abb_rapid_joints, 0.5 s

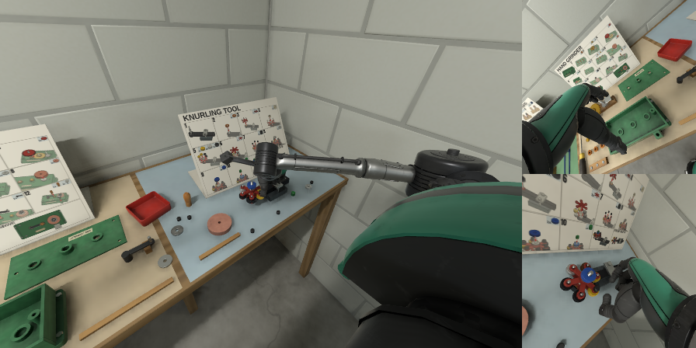R joints 48 74 -56 120 34 -91 95, 459 -373 944, 4 -6 -100, 63 -78 7, 14, tips 17 27 106, 17 67 108, 7 44 74, -10 40 66, -22 39 60. L joints 39 61 -14 130 58 -98 41, 439 264 1102, 0 0 -100, -100 0 0, 96, tips 15 12 123, 21 -106 124, 4 -106 125, -13 -107 122, -28 -104 102. Torso joints 299. Base. Head -38 34. Camera 101 -54 1369, 61 -50 -61, -61 -79 4
T_ROB_R: MoveAbsJ [48.3,73.6,-56.1,120.4,33.7,-90.8,95.5], vmax, fine, tool0;
T_ROB_R: g_MoveTo 13.6;
T_ROB_R: Set_thumb [17.2,26.9,106.1];
T_ROB_R: Set_index [17.4,67.4,108.3];
T_ROB_R: Set_middle [6.5,43.5,73.7];
T_ROB_R: Set_ring [-9.7,40.3,65.7];
T_ROB_R: Set_little [-21.5,39.4,59.8];
T_ROB_L: MoveAbsJ [39.4,60.9,-13.6,129.7,58.1,-97.5,40.7], vmax, fine, tool0;
T_ROB_L: g_MoveTo 96.0;
T_ROB_L: Set_thumb [15.1,12.0,123.1];
T_ROB_L: Set_index [21.1,-105.7,124.2];
T_ROB_L: Set_middle [4.0,-106.2,125.3];
T_ROB_L: Set_ring [-12.5,-106.9,121.5];
T_ROB_L: Set_little [-28.1,-104.4,102.2];
Set_torso [299.4];
Set_base [0.0,0.0,0.0];
Set_head [-37.7,34.3];

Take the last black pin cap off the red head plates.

T_ROB_R: MoveAbsJ [50.6,64.5,-55.9,114.6,31.5,-103.0,102.2], vmax, fine, tool0;
T_ROB_R: g_MoveTo 14.0;
T_ROB_R: Set_thumb [17.2,26.8,106.9];
T_ROB_R: Set_middle [6.5,43.5,73.8];
T_ROB_R: Set_ring [-9.8,41.0,64.8];
T_ROB_R: Set_little [-21.0,39.2,59.0];
T_ROB_L: MoveAbsJ [39.3,60.9,-13.6,129.7,58.1,-97.5,40.7], vmax, fine, tool0;
Set_base [0.1,0.2,0.0];
Set_head [-37.5,34.2];
